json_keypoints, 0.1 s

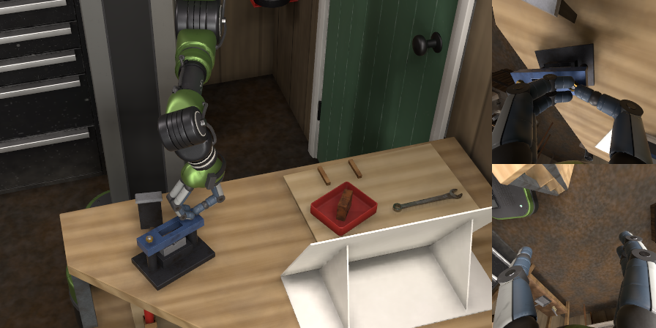R 660 -198 185, 0 0 -100, 100 0 0, 126, tips 0 -75 146, 12 74 147, -12 74 147. L 542 243 105, 14 -23 -96, -49 83 -27, 1, tips 0 9 128, 12 -8 131, -12 -9 130. Base. Camera 1667 447 1285, -74 -6 -67, -8 100 0
{"right": {"points": [660.6, -197.9, 304.6, 587.2, -197.9, 184.8, 733.3, -197.9, 184.4], "thumb": [0.0, -74.9, 145.6], "index": [11.5, 73.6, 146.7], "middle": [-11.5, 73.6, 146.7]}, "left": {"points": [524.7, 270.9, 220.1, 536.7, 251.4, 101.8, 546.8, 234.3, 107.5], "thumb": [0.0, 9.4, 128.4], "index": [11.5, -8.2, 130.6], "middle": [-11.5, -8.6, 130.4]}, "base": [0.0, 0.0, 0.000]}

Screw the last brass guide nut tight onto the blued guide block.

{"right": {"points": [661.0, -198.0, 304.5, 587.4, -198.0, 184.8, 733.5, -198.0, 184.2]}, "left": {"points": [525.6, 270.2, 218.8, 535.8, 253.8, 99.5, 549.6, 230.3, 107.3], "thumb": [0.0, 14.3, 129.4], "index": [11.5, -13.2, 130.6], "middle": [-11.5, -13.5, 130.4]}, "base": [0.1, -0.1, 0.000]}
